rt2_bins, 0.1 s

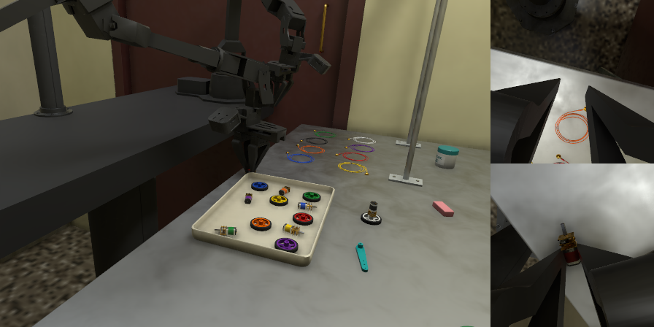R 327 43 15, -1 -1 -100, 97 -24 -1, 11. L 300 262 121, -15 -3 -99, 0 100 -3, 23. Camera 607 -623 296, -37 86 -35, 91 41 4

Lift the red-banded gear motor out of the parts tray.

0 128 128 128 128 128 128 253 128 128 128 128 128 128 165
